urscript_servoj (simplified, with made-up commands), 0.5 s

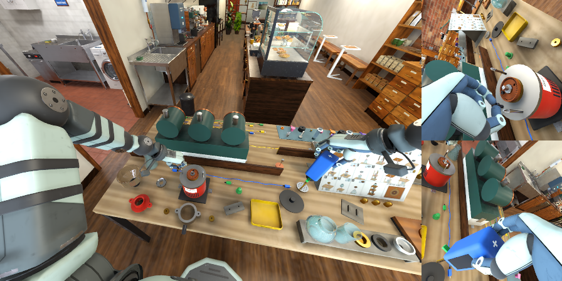R joints 170 50 12 107 28 -37 -76, 469 -301 1202, 1 0 -100, 70 71 0, 35, tips 13 15 104, 20 64 105, 6 64 105, -8 32 49. L joints 138 22 -10 112 -29 -14 -89, 473 222 1023, 16 6 -98, -30 95 1, 0, tips 15 -30 91, 15 -47 92, 5 -37 59, -8 -34 52. Torso joints 828. Base. Head 10 45. Camera 134 12 1564, 70 12 -71, 17 -98 0
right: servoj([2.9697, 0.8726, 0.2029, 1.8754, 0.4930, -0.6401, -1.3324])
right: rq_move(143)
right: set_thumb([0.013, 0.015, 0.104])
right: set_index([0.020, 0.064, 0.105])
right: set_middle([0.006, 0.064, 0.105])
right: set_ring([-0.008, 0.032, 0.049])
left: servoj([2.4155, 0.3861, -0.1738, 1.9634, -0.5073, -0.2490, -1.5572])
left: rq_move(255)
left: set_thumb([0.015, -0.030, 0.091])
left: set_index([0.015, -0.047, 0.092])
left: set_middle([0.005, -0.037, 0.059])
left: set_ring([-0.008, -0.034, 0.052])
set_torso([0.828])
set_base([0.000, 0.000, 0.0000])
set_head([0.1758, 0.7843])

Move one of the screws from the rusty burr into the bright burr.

right: servoj([2.9709, 0.8709, 0.2038, 1.8744, 0.4936, -0.6421, -1.3313])
right: rq_move(190)
right: set_thumb([0.017, 0.056, 0.087])
right: set_index([0.018, 0.041, 0.099])
right: set_middle([0.005, 0.043, 0.098])
right: set_ring([-0.009, 0.031, 0.049])
left: servoj([2.1865, 0.5578, -0.2480, 1.6790, -0.6093, -0.4553, -1.7172])
left: set_thumb([0.015, -0.033, 0.090])
left: set_index([0.015, -0.045, 0.091])
left: set_middle([0.005, -0.036, 0.059])
left: set_ring([-0.008, -0.035, 0.051])
